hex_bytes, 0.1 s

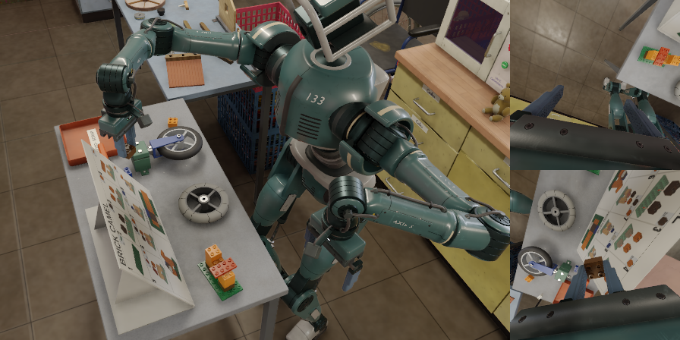R -277 845 895, -1 100 1, -41 0 -91, 30. L 196 851 573, 0 100 0, -58 0 82, 110. Base. Camera 1129, 4 71 70, 100 -5 0

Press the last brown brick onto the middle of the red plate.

9218628277FB7F3834D1D800800800800800800000800800800
